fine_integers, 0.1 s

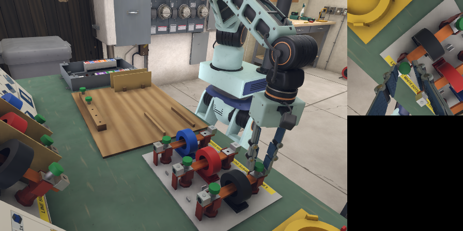R 353 467 105, 0 0 -100, 90 -43 0, 36. Base. Camera 816 727 491, -50 -72 -48, -83 55 5
35282,46652,10520,26527,16779,46,3554,0,0,0

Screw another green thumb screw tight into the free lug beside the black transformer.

35254,46647,10500,24958,19043,46,0,-6,-2,1
